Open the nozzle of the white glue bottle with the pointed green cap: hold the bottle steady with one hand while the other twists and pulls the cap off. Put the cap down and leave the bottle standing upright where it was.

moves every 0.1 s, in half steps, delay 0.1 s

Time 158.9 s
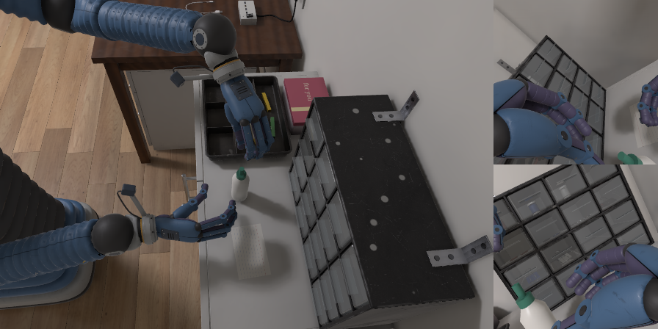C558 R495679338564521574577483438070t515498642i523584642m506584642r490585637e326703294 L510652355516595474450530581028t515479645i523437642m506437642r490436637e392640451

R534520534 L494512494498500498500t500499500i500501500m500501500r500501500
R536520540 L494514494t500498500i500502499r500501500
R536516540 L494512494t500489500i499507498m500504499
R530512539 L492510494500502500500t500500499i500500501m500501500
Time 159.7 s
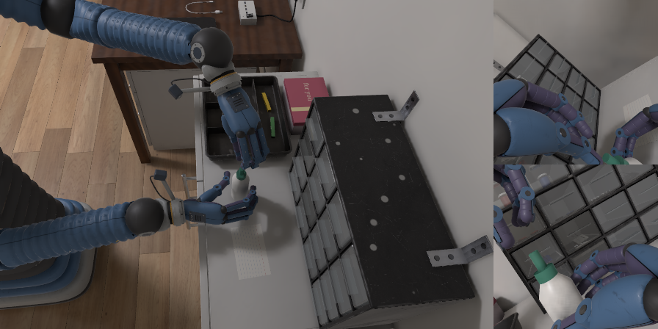C558 R508687352564520574577483438066t515500643i523582642m506582642r490583637e337700307 L509658352516595473451531581018t515473645i523441642m506440642r490439637e390643449

Rt500511501i500489500m500489500r500489500
Rt500511501i500489500m500489500r500489500
Rt500504501i500498500m500500499r500496500
Rt500516501i499493497m500499498r500498499
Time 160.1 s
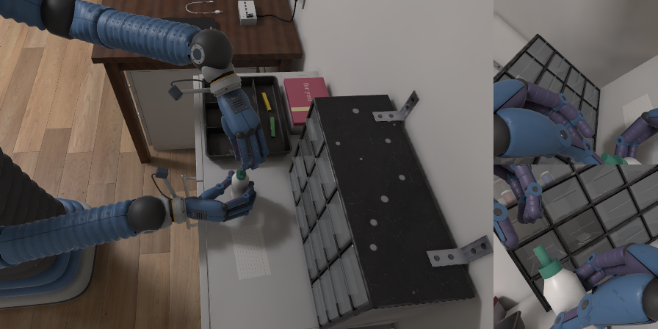C558 R508687353564520574577482438047t515510644i523572643m506572643r490571638e337700307 L509659352516595473451531581023t515477645i523440643m506440642r490439637e390644449

Rt500528501i498487495m500496497r500496499
R498496502t500530501i498484495m500493498
Rt500529500i498480495m500489497r500495498
Rm500488497r500493498
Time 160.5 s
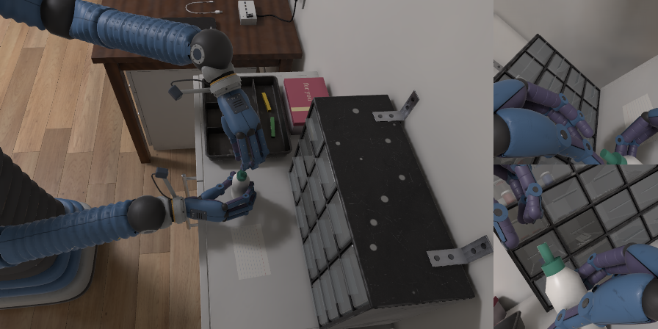C558 R508687353564520574577482438042t515516646i523573642m506573642r489572638e337700308 L509659352516595473451531581023t515477645i523440643m506440642r490439637e390644449

Ri498479494
hold
hold
L498508498
L498520496
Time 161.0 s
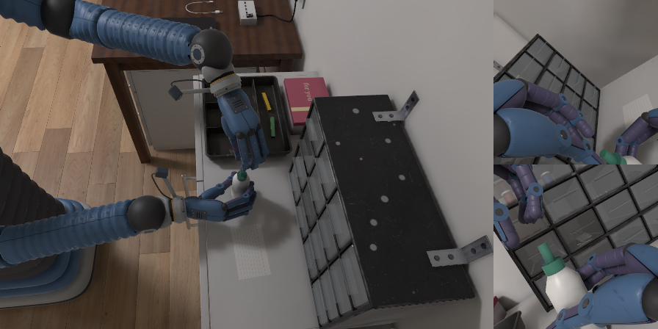C558 R508687353564520574577482438040t516518646i522573643m506573642r489572638e337700308 L509659352516595473451531581023t515477645i523440643m506440642r490439637e390644449

L498530494
L498530496500498500500
L498524498
L498516500
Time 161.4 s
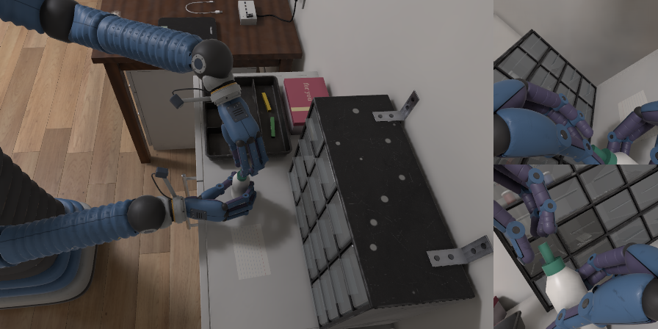C558 R508687353564520574577482438040t516518646i522573643m506573642r489572638e337700308 L509665351516595473451531581023t515477645i523440643m506440642r490439637e389646448

hold
hold
hold
Lt500498500i500505500m500503501r500503500
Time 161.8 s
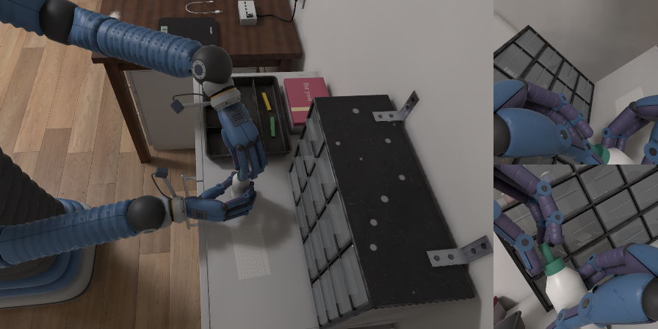C558 R508687353564520574577482438040t516518646i522573643m506573642r489572638e337700308 L509667351516595474450531581023t515477645i523440643m506440642r490439637e388647447

Lt500496499i500506499m500504500r500505500
Rt499524499i499479494 Li500506499m500505500r500505500
Lt500496500i500506500m500505500r500505500
Lt500495499m500505500r500505500
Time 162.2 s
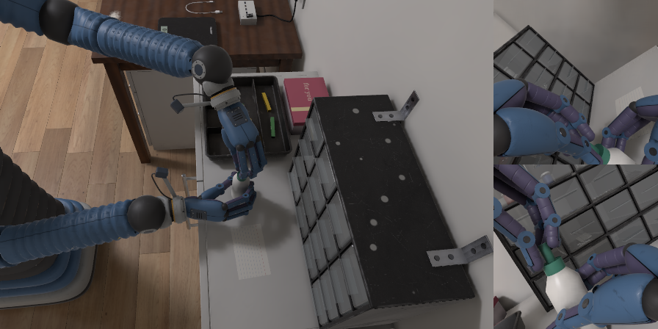C558 R508687353564520574577482438040t515518646i523573643m506573642r489572638e337700308 L509667351516595474450531581013t515473644i523446642m506444642r490444637e388647447

Lt500495500i500505500m500505500r500505500
R498496500 Lm500505500r500505500
Lt500501500i499501499m500502500r500505500
Lt500493500i499504498m500501499r500505500
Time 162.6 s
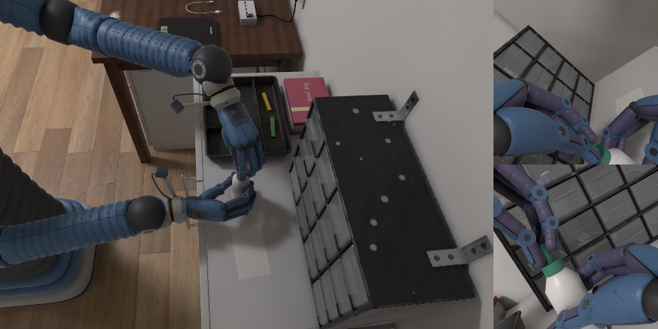C558 R508687353564520574577482438040t515518646i523572643m506573642r489572638e337700308 L509667351516595474450531581007t515471644i524449643m506449643r490450638e388647447

Lt501486499i498507497m500501498
Lt501480498i498510496m500503497
Lt501482499
Li498510496m500506498r500501500
